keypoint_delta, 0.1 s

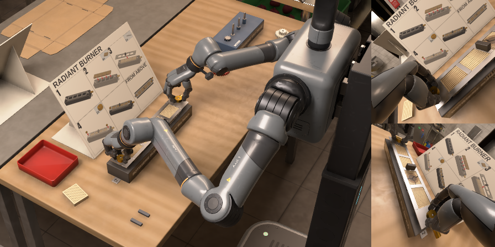R -25 1374 1590, 0 100 1, -100 0 -8, 18, tips 17 27 123, 25 61 124, 6 61 125, -13 40 61. L -205 1374 1304, 1 100 1, 76 0 -65, 18, tips 15 -27 124, 25 -60 124, 6 -62 124, -13 -40 61. Camera 2277, 0 69 73, 100 0 0

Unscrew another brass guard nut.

R500500500481500506516500490t501515496i499492498m500492497r500500498 L499500500490500518503500482t503482495i499508497m500506497r500500497
